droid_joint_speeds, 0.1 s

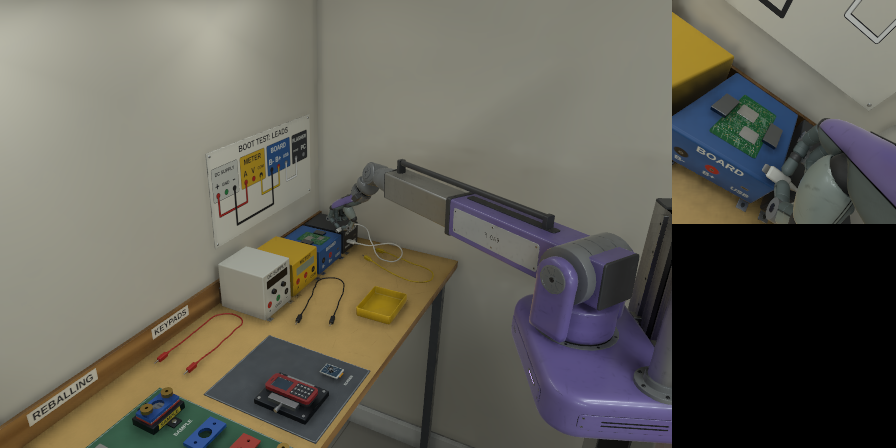R joints 56 87 260 22 -57 -34, 569 -642 95, 1 6 -100, 88 -48 -2, 0, tips 18 36 105, 19 57 103, 7 33 73, -8 29 66, -17 31 59. Torso joints 689. Base. Camera 442 953 845, 8 -91 -41, -100 -9 0

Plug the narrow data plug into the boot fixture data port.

[0.03, -0.03, 0.069, 0.03, -0.05, -0.16, 1.00, 0.000, 0.000, 0.000, 0.000, 0.000, 0.000, 0.000, 0.000, 0.000, 0.000, 0.000, 0.000, 0.000, 0.000, 0.000, 0.000, 0.000, 0.000, 0.00]
